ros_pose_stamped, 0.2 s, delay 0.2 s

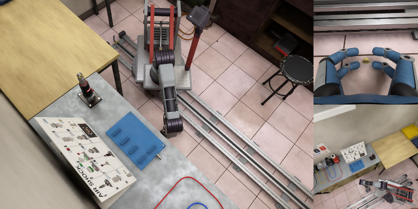R 480 186 22, -52 52 -68, 70 71 0, 28, tips 18 -22 131, 18 22 131, -18 22 130, -18 -22 131. Base. Camera 1178 -112 1907, -43 5 -90, 0 100 6
pose: {position: {x: 0.4799, y: 0.1858, z: 0.0222}, orientation: {x: -0.348, y: -0.848, z: -0.154, w: 0.370}}
gripper: {position: 0.0278}
thumb: {thumb_x: 0.0184, thumb_y: -0.0218, thumb_z: 0.1308}
index: {index_x: 0.0184, index_y: 0.0220, index_z: 0.1308}
middle: {middle_x: -0.0184, middle_y: 0.0221, middle_z: 0.1304}
ring: {ring_x: -0.0184, ring_y: -0.0222, ring_z: 0.1309}
base: {forward: 0.0000, left: 0.0000, turn_left: 0.000}

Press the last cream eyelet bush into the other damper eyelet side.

pose: {position: {x: 0.4826, y: 0.1815, z: 0.0255}, orientation: {x: -0.328, y: -0.800, z: -0.191, w: 0.465}}
thumb: {thumb_x: 0.0184, thumb_y: -0.0217, thumb_z: 0.1308}
index: {index_x: 0.0184, index_y: 0.0221, index_z: 0.1307}
middle: {middle_x: -0.0184, middle_y: 0.0225, middle_z: 0.1300}
ring: {ring_x: -0.0184, ring_y: -0.0227, ring_z: 0.1311}
base: {forward: 0.0001, left: 0.0001, turn_left: 0.000}
